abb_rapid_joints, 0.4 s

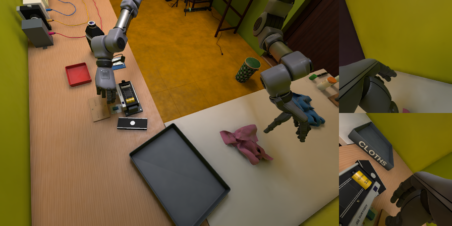R joints -4 28 81 53 -31 -51, 473 -442 87, 29 -14 -95, 87 45 20, 26, tips 15 26 125, 22 68 125, 5 68 125, -11 40 66, -27 38 59. L joints 12 -3 92 133 71 -90, 583 275 209, 49 10 -87, -16 -97 -20, 96, tips 15 12 123, 26 -105 124, 5 -106 125, -16 -106 122, -40 -102 103. Torso joints 656. Base. Camera 845 -187 694, -49 4 -87, -12 99 11
T_ROB_R: MoveAbsJ [-4.2,27.7,81.0,53.3,-31.0,-51.2], vmax, fine, tool0;
T_ROB_R: g_MoveTo 26.1;
T_ROB_R: Set_thumb [15.2,26.5,124.5];
T_ROB_R: Set_index [22.3,67.6,125.3];
T_ROB_R: Set_middle [5.0,67.6,125.2];
T_ROB_R: Set_ring [-11.3,39.9,66.1];
T_ROB_R: Set_little [-27.0,37.6,59.1];
T_ROB_L: MoveAbsJ [12.0,-3.1,92.0,132.6,70.6,-90.2], vmax, fine, tool0;
T_ROB_L: g_MoveTo 96.0;
T_ROB_L: Set_thumb [15.0,12.0,123.1];
T_ROB_L: Set_index [25.9,-105.4,124.4];
T_ROB_L: Set_middle [5.0,-106.2,125.3];
T_ROB_L: Set_ring [-16.1,-106.4,121.7];
T_ROB_L: Set_little [-39.7,-102.0,103.2];
Set_torso [655.8];
Set_base [0.0,0.0,0.0];

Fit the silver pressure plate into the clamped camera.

T_ROB_R: MoveAbsJ [5.7,25.0,68.3,53.9,-42.4,-52.3], vmax, fine, tool0;
T_ROB_R: g_MoveTo 26.4;
T_ROB_R: Set_thumb [15.5,25.8,124.6];
T_ROB_R: Set_index [22.5,67.9,125.3];
T_ROB_R: Set_middle [5.0,68.5,125.2];
T_ROB_R: Set_ring [-11.5,39.7,65.6];
T_ROB_R: Set_little [-26.6,37.5,58.6];
Set_base [-0.1,-0.2,0.0];
